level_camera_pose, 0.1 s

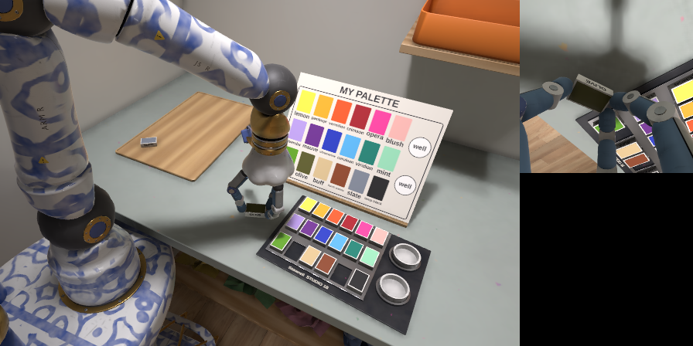R 29 486 476, 1 100 0, 100 -1 -7, 31, tips 0 -46 146, 10 7 147, -10 7 147. Base. Camera 540, 2 64 77, 100 -4 0
R507622369501600500600499493031t500500500i500500500m500500500 B500500500

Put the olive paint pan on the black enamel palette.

R513622365501600500598499522016t500505499i500497499m500496499
